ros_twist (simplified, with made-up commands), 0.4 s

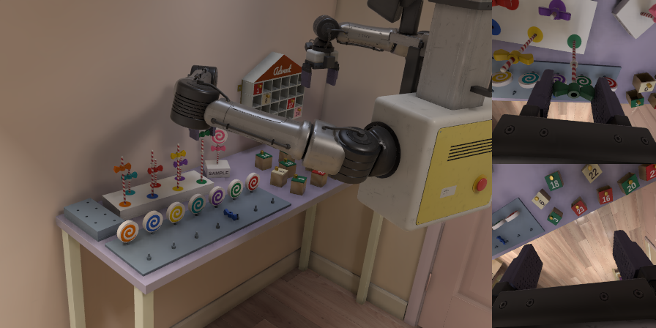R 544 -59 348, 0 0 -100, 0 -100 0, 94. L 581 339 206, 2 -2 -100, 19 -98 3, 51. Base. Camera -728 986 764, 78 -48 -41, -50 -86 7

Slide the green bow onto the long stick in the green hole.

right_twist: {linear: {x: 0.000, y: 0.000, z: 0.000}, angular: {x: 0.00, y: 0.00, z: 0.00}}
right_gripper: {position: 0.094}
left_twist: {linear: {x: 0.001, y: 0.000, z: -0.045}, angular: {x: 0.00, y: 0.00, z: 0.00}}
left_gripper: {position: 0.047}
cmd_vel: {linear: {x: 0.000, y: 0.000}, angular: {z: 0.000}}
